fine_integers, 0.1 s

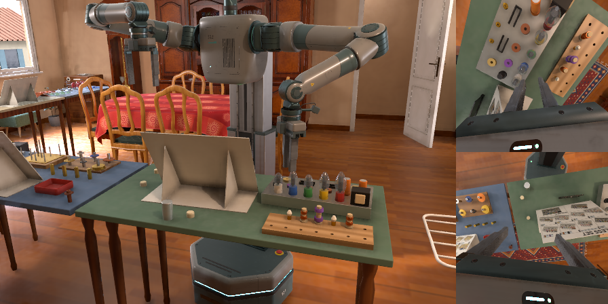R 512 -103 1235, 0 0 -100, 0 100 0, 128. L 411 489 966, -1 -1 -100, 61 79 -1, 34. Base. Camera 1522 1029 1394, -78 -56 -29, -58 81 -2
51197,-10284,123541,-3,-31397,34,12800,41119,48881,96557,-10156,-29684,158,3449,0,0,0

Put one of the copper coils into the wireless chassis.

51191,-10319,123543,-5,-31403,34,12800,45593,53936,94815,-10937,-29427,50,3449,-1,5,4
